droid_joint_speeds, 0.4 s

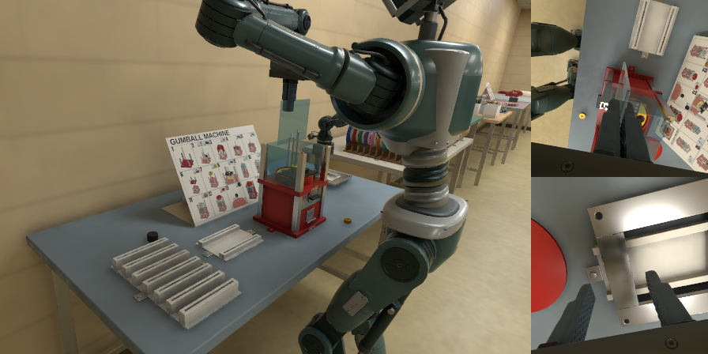R joints 66 55 -93 69 -95 64 16, 492 -416 789, 1 0 -100, 0 -100 0, 56. L joints 116 45 -90 128 116 -93 -7, 309 139 1130, 0 0 -100, 100 -1 0, 2. Torso joints 436. Base. Camera -232 909 1255, 58 -74 -33, -77 -63 6

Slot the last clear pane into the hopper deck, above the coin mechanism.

[0.00, 0.00, 0.00, 0.00, 0.00, 0.00, 0.00, 0.49, -0.02, -0.76, -0.01, -0.19, -0.03, 0.26, 0.51, 1.00, 0.002, 0.000, 0.000, 0.000]
